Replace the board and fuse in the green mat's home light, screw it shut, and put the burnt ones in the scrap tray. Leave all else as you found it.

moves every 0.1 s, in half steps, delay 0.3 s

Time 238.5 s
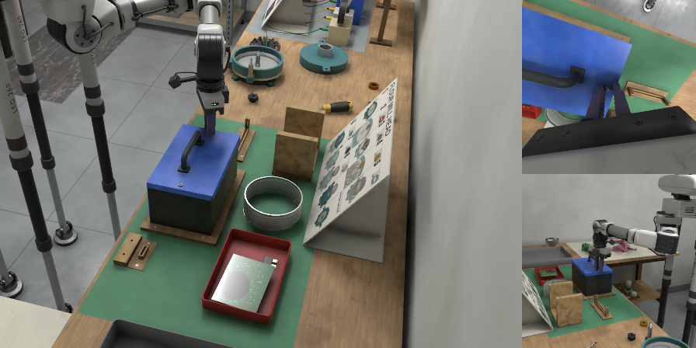C540 R482707535500600500462500592017e466650624

R500500500500380500500
R500500500500380500500
R500500500500380500500e498488501
R500498500500380500500
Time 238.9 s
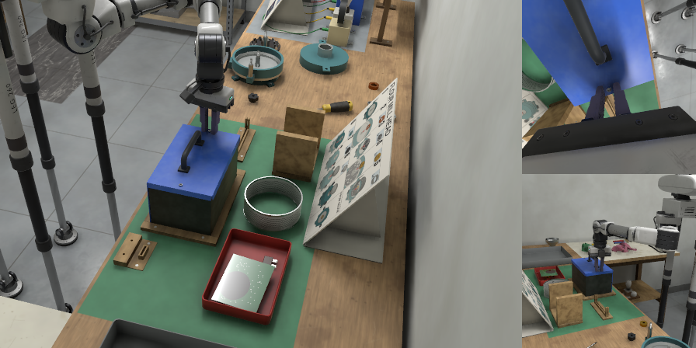C540 R482707535500600500404500527017e466646624

R500500500500380500500
R500500500500380500500
R500500500498380501500
R500500500498380501500
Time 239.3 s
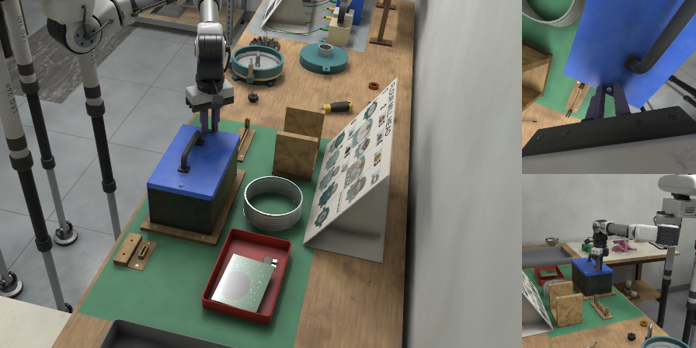C540 R482707535500600500419500442017e465642624

R500500500500380500500e497482497
R500500500500380500500
R500500500500380500500
R500500500500378500500
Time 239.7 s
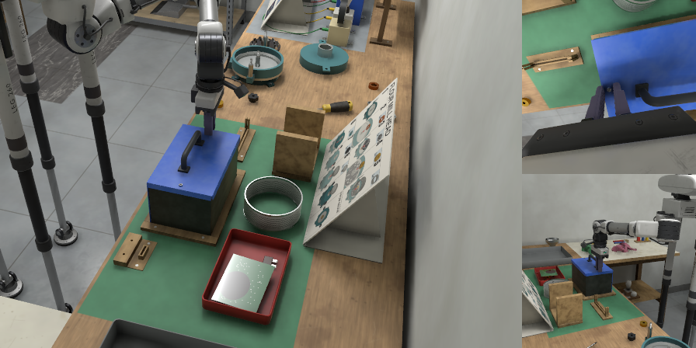C540 R482707535500600500494500400017e464637623

R500500500500386500500
R500500500501430502500
R500500500500476500500
R500500500500496500500
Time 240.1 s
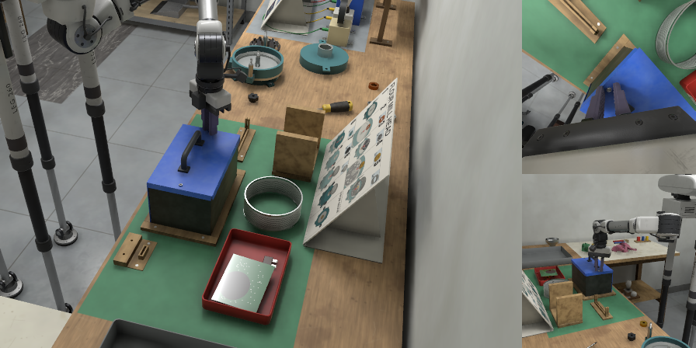C540 R482707535500600500575500433017e463632622

R500500500
R500500500500500500483
hold
hold
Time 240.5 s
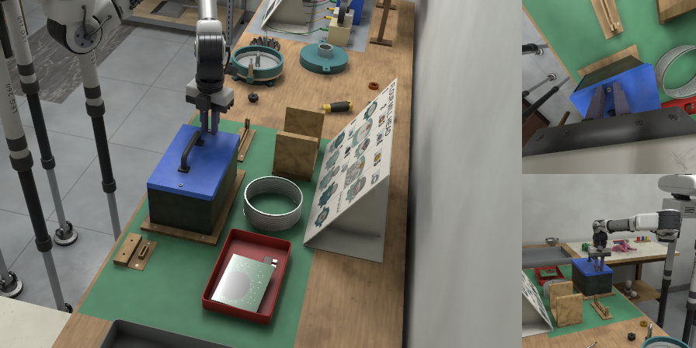C540 R482707535500600500592500460017e463629622

hold
R500500500
hold
R500500500500508500500
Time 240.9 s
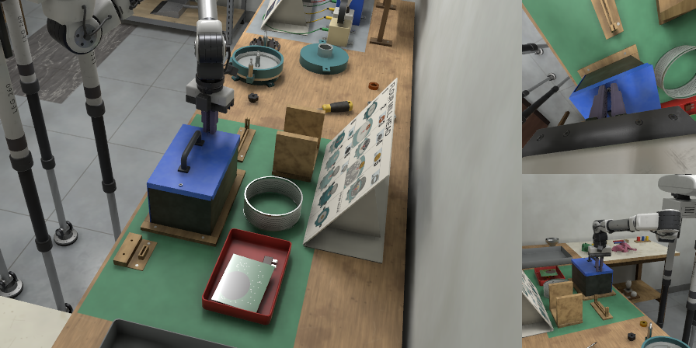C540 R482707535500600500592500460009e463629622

R500500500500550500500e505520503
R500500500500596500500
R500500500500616500500
R500500500500618500500
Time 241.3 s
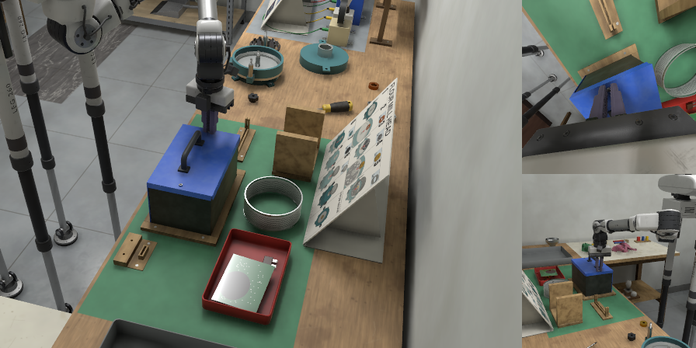C540 R482707535500600500589500454008e463630622

R500500500500620500500
R500500500500620500500
R500500500500620500500
R500500500500616500500
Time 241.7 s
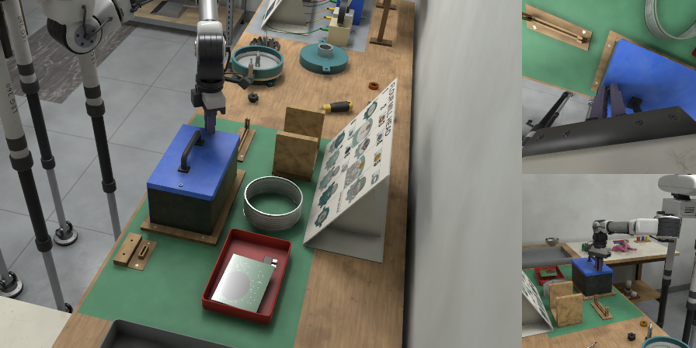C540 R482707535500600500524500403008e464635623

R500500500500588500500
R500500500500558500500
R500500500500542500500
R500500500500540500500
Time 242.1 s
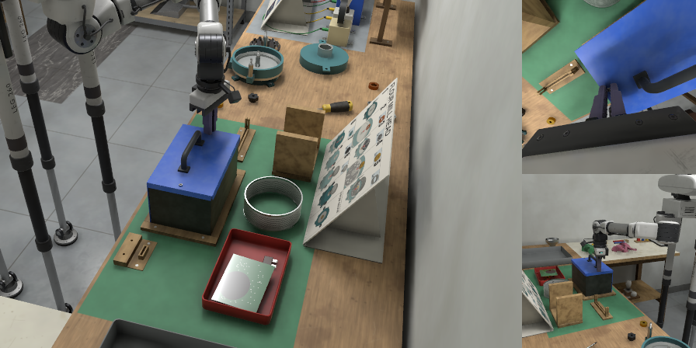C540 R482707535500600500442500418008e465640624

R501500502500540500500e501516504
R501500502500544500500
R500500500500572500500
R500500500500602500500
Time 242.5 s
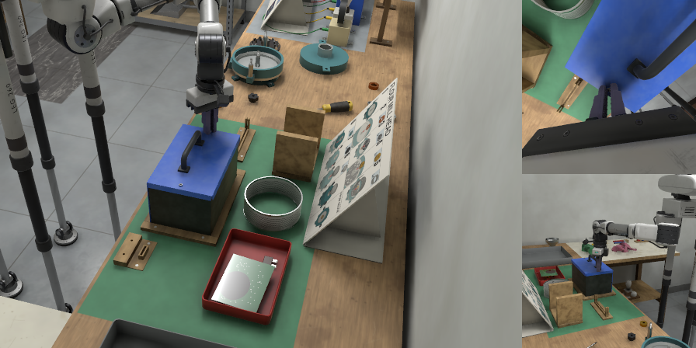C540 R482707535500600500419500442008e465642624

R500500500500616500500
R501500502500620500500
R501500502500620500500
R501500502500620500500
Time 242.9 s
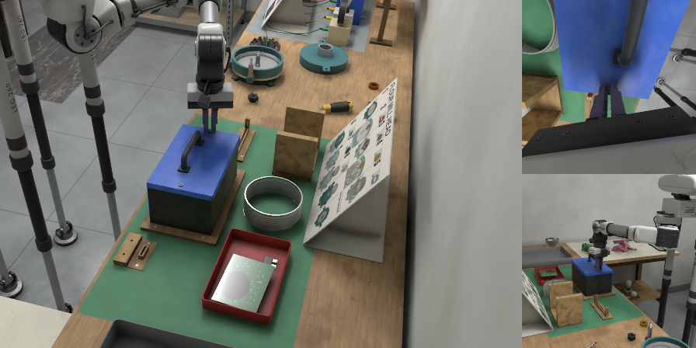C540 R482707535500600500400500498008e466645624

R501500502500620500500
R501500502499620498500
R500500500499620498500
R500500500502620499500
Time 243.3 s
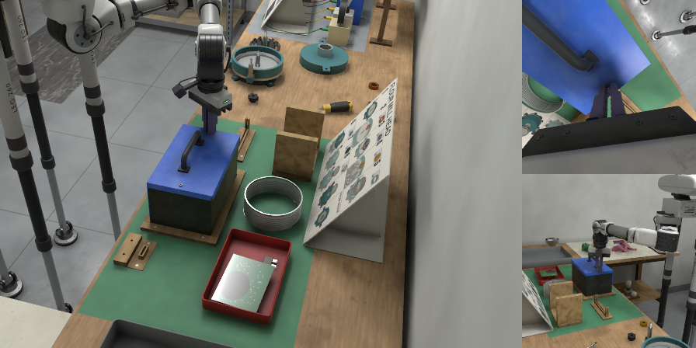C540 R482707535499600500436500577008e466648624

R501500502502622499500
R500500500500474500500
hold
hold
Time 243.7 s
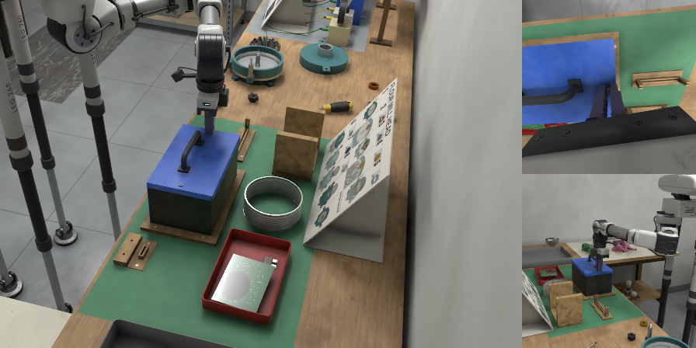C540 R482707535500600500519500598008e466651624

hold
hold
R500500500500544500500
R500500500500586500500
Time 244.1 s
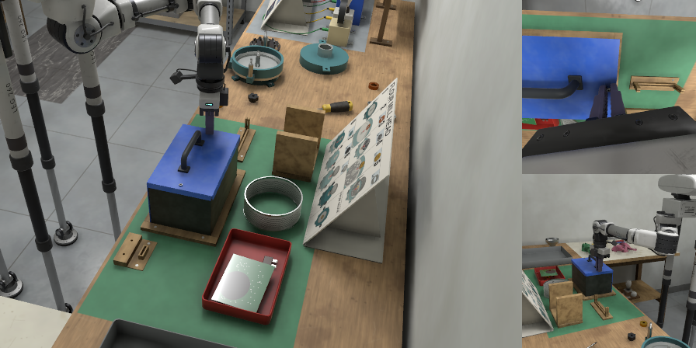C540 R482707535500600500497500600008e466650624

R500500500500602500500
R500500500500602500500
R500500500499602498500
R500500500499596498500
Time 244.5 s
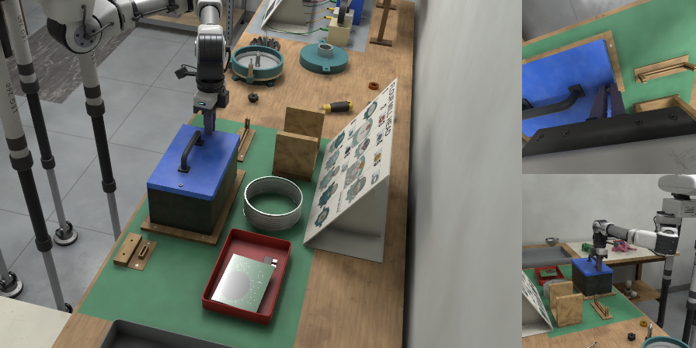C540 R482707535500600500536500593008e466651624

R500500500500560500500
R500500500500522500500
hold
hold
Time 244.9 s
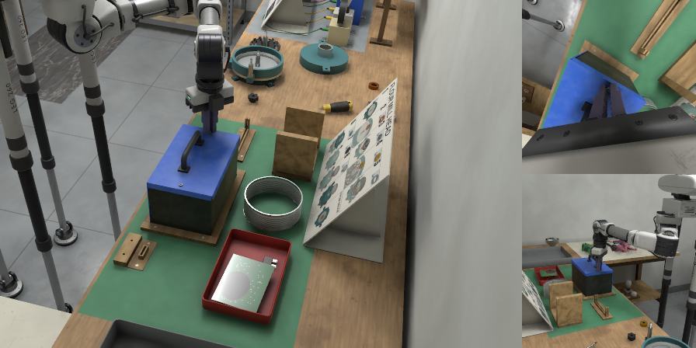C540 R482707535500600500588500547008e466653624

R500500500500500500510
hold
hold
hold
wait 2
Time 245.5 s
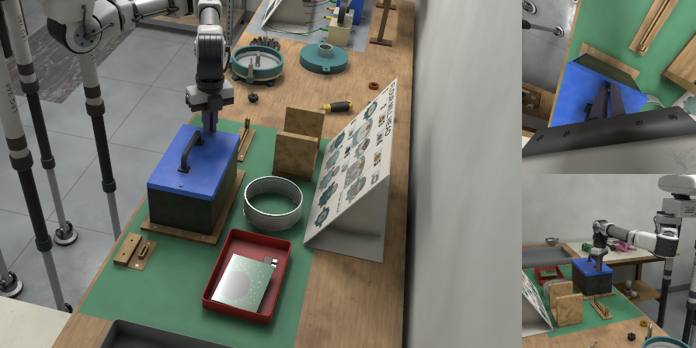C540 R482707535500600500590500544008e466653624

R500496500
R498470501
R496440501500500500540
R485414504500500500540
R469402507501500502540
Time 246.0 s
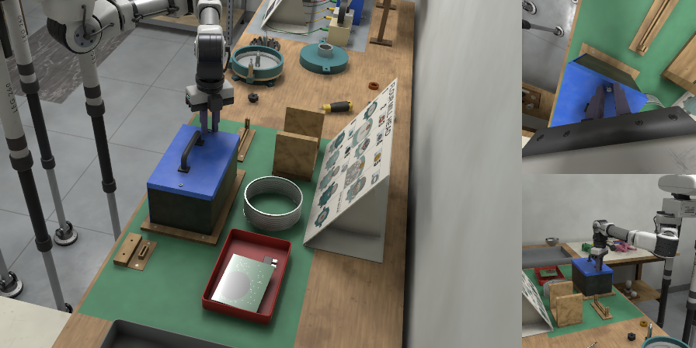C540 R482707535500600500590500544018e466653624

R448404513501500502540
R432414515500500500540
R436436516500500500540
R451458512501500502540
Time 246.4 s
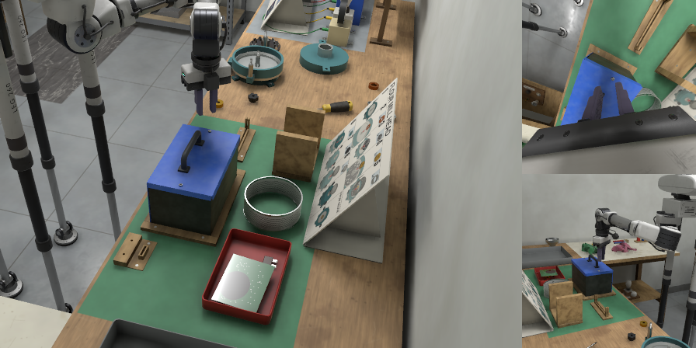C540 R479690536500600500590500544031e465645625

R473480508501500502540
R490494503501500502539
hold
hold
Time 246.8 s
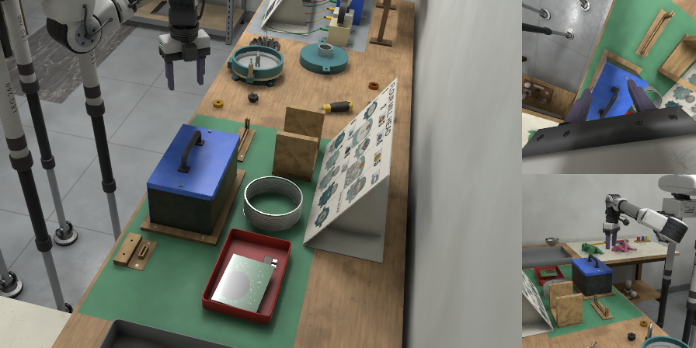C540 R466676539500600499590500544071e461637627

hold
hold
hold
hold
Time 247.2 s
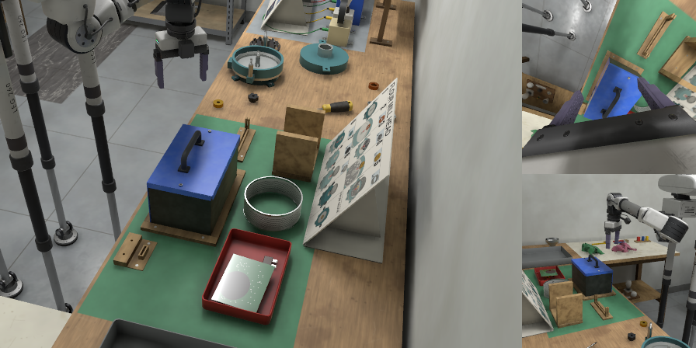C540 R465675539500600500590501544098e461637628

hold
hold
hold
hold
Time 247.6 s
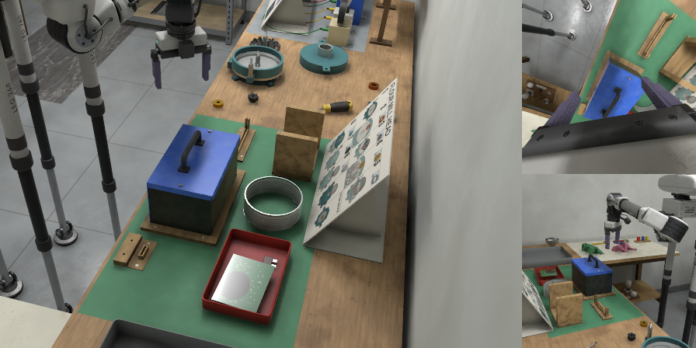C540 R465675539499600500590501544110e461637628

hold
hold
hold
hold
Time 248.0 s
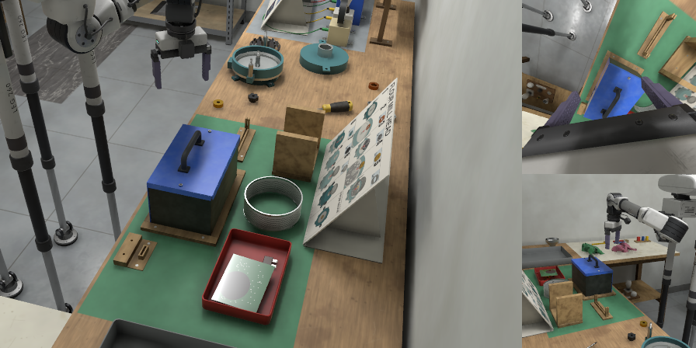C540 R465675539499600500590501544110e461637628

done
